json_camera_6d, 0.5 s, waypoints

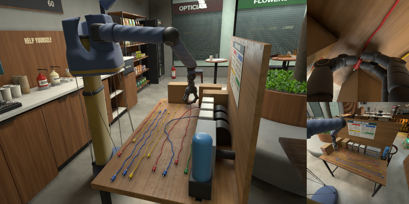R 348 16 1734, 6 91 40, -94 18 -28, 6, tips 0 -12 158, 15 16 158, -15 16 159. Base. Camera 637, -5 -94 -34
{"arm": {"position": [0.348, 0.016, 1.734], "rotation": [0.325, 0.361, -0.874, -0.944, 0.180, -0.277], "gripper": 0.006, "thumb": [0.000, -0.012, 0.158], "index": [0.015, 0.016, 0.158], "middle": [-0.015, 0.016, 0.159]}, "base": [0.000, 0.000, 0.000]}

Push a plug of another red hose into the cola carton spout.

{"arm": {"position": [0.346, 0.002, 1.729], "rotation": [0.325, 0.363, -0.873, -0.944, 0.179, -0.277], "gripper": 0.000, "thumb": [0.000, -0.003, 0.153], "index": [0.015, 0.013, 0.156], "middle": [-0.015, 0.007, 0.155]}, "base": [0.000, 0.001, 0.000]}
